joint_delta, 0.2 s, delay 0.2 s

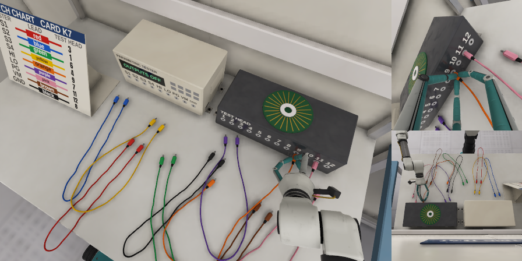R joints 118 75 -120 92 -108 32 29, 736 -456 59, 79 -1 -62, -62 0 -79, 6, tips 0 -5 197, 10 5 199, -11 6 199. Torso joints 262. Base. Camera 386 -288 724, 40 21 -89, 47 -88 0

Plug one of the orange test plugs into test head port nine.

R495485502483510495495507t500508497i473490488m527488488 B500500500
